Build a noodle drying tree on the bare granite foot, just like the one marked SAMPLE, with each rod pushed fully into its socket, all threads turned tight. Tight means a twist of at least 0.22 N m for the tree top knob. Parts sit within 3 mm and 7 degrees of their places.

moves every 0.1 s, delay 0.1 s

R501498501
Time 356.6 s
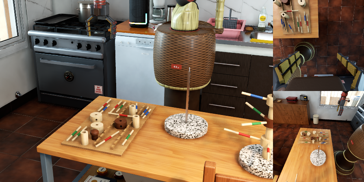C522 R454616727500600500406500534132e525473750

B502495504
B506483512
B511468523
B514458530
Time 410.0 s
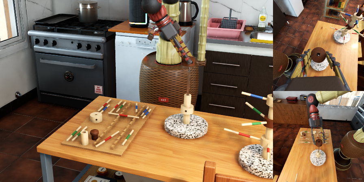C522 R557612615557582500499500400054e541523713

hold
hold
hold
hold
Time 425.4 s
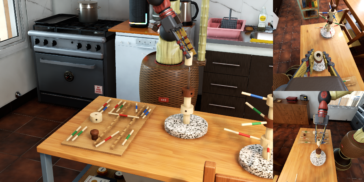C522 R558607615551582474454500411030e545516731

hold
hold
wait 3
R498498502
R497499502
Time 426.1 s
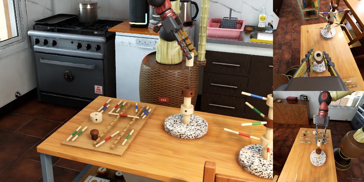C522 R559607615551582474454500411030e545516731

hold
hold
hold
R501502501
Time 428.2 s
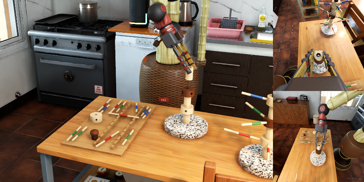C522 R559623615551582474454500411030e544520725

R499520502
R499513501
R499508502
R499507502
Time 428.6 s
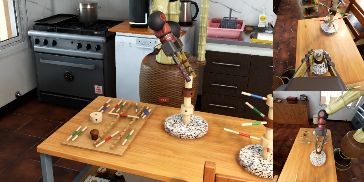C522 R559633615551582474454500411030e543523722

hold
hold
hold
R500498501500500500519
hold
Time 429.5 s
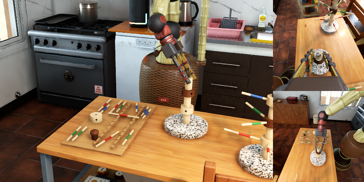C522 R559635615551582474454500411038e543523721

hold
hold
R496497503
R491495505
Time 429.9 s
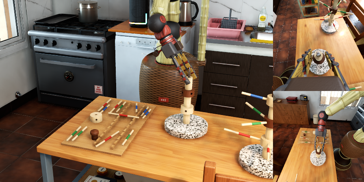C522 R559635615551582474454500411050e543523721

R481489510
R470482516499499500500
R463475522499495500507
R462471526500489500500
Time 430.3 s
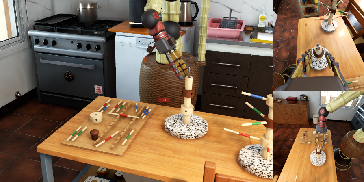C522 R550630620551582473455499411050e541522725

R464468526501484500513
R466467525501481501500
R467467526501479501520
R467468526501479500500
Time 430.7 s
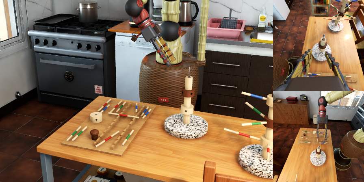C522 R536617630555582485476499403054e537519729

R463473525501479500523
R457480523501479500500
R452494519501482500500
R448509512501486500500
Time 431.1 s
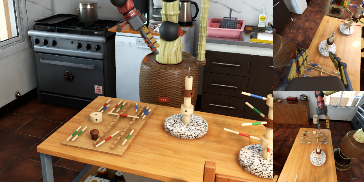C522 R520608640557582502505499400080e531520727

R449523506501490500500
R453532500500494500500
R458538496
R460541494
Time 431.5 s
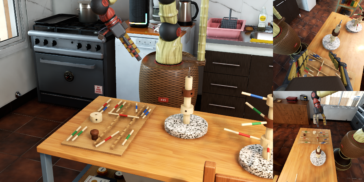C522 R500618642557582509517499402080e520527718

R461542493
R462542492
R462542492500500501500
R462542493
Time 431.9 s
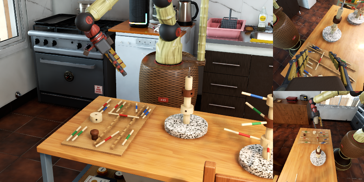C522 R483635639557581510518499402080e507538709

R462542493
R462542492
R462542492
R462542492
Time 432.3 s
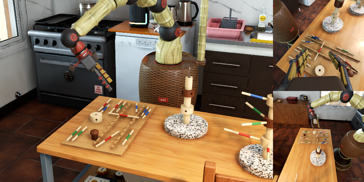C522 R469650636557581510518500402080e495554701

R466542494
R472541494
R481534497
R492522498
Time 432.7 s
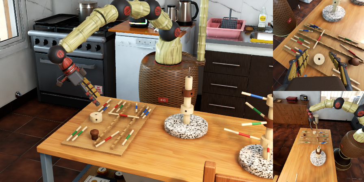C522 R452670633557581510518500402080e484572696

R500512500
R502506500
R502503501
hold
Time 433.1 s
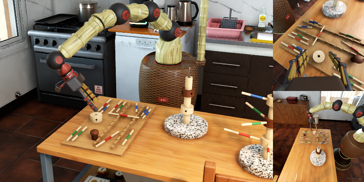C522 R451675633557582510518500402080e482577695

hold
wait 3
R502498501
R503498501
hold
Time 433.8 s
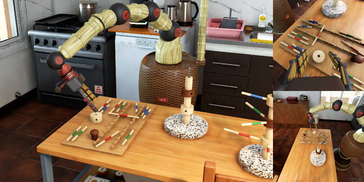C522 R451675633556582510517500402080e482577695

hold
R502498500
hold
R502500501
R501504501
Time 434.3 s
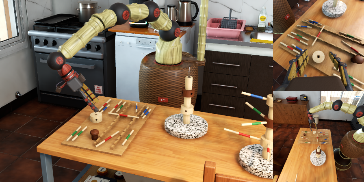C522 R452675632556582510517500402080e482577694

R502510501
R502518501
R502522501
R502518501
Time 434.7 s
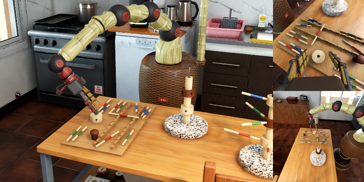C522 R452680632557582510517500402080e481580694

R502512501
R502508501
R501506501
hold
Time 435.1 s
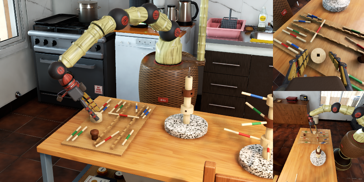C522 R452686632557582510517500402080e481584693

hold
R501498501500500500460
R502498501500499500460
R502498501500500500460
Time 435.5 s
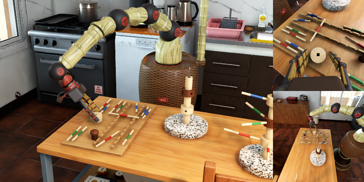C522 R452688632557582510517500402080e480585693

R501498501500500500500
R501498501500500500460
R501498501500500500460
R502498501500500500460
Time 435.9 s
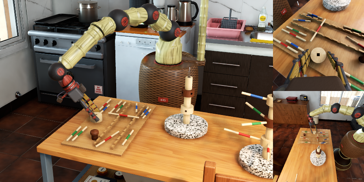C522 R452688632557582510518500402063e480585693

R501498501500500500490
R501498501500500500490
R501498501500500500490
hold
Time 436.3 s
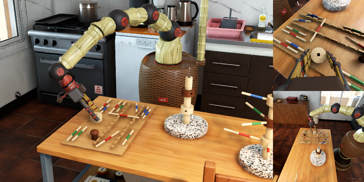C522 R452688632557582510518500402057e480585693

R502493501
R502486501
R502472501
R504459501
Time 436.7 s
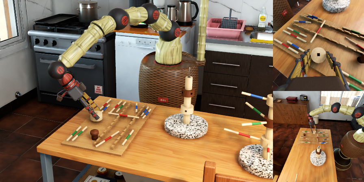C522 R452685632557582510518500402057e481583693

R513452499500502501500
R526453497500504500500
R539458495500505500500
R546463494500506499500
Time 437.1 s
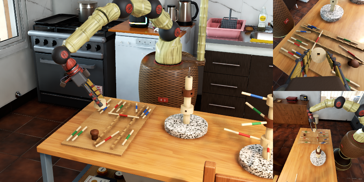C522 R459667631557582507514499401057e486569696

R549467494500506499500
R548468494500506499500
R548468493500507499500
R549468494500507500500
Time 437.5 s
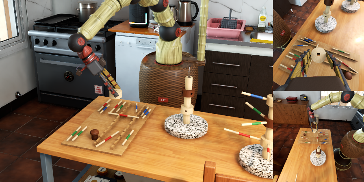C522 R479654628557582502505499400057e498553700

R549467494500507500500
R550467494500507499500
R549468493501507499500
R549468493500506499500
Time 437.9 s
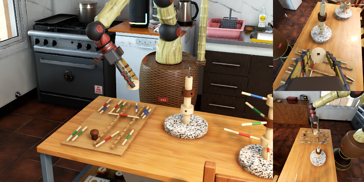C522 R499641625557582496494499400057e511540706

R549468493500506499500
R549468494500507499500
R549468494500507500500
R548467494500507500500
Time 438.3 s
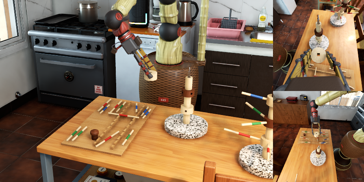C522 R519629622556582491485500401057e524530712

R548467493500507499500
R548468493500507499500
R547470494500506499500
R545471494499506499500
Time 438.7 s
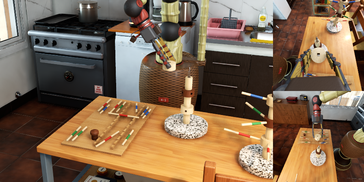C522 R539616619555582486475500403057e535522720

R540481495499504499500
R533494496500503500500
R523504497
R514504498
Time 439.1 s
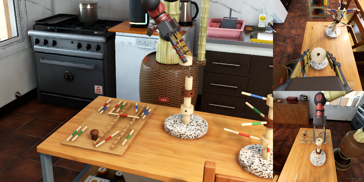C522 R554611617554582483470500405057e542519724

R507503500
R504501501499500499500
hold
hold
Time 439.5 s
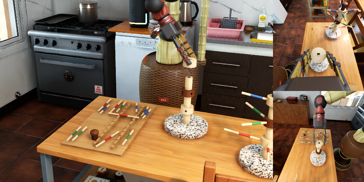C522 R559613615555582482469500405057e543519724

hold
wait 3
R497498502
hold
hold
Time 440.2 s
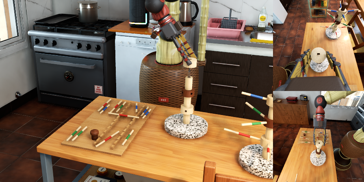C522 R559613615555582482469500405057e543519724

hold
R500502502
R501507502
R500511502
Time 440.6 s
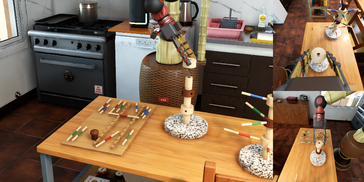C522 R558614616555582482469500405057e543519724

R499511501
R499509501
R499506501
R499504501
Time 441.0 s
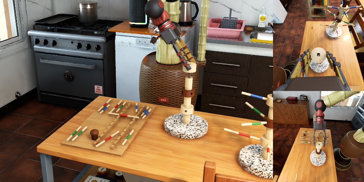C522 R559619616555582482469500405057e543521722

R499503501
hold
hold
hold
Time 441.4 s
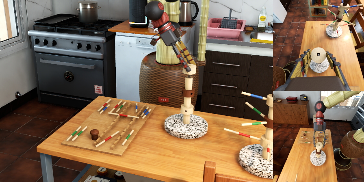C522 R559620615555582482469500405057e543521722

R500503502
R500507502
R499509501
R499508501
R499507502
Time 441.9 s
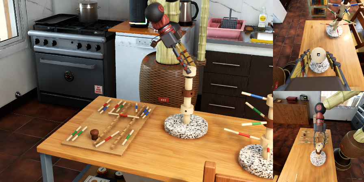C522 R559623615555582482469500405057e542522721

R499506502
hold
hold
hold
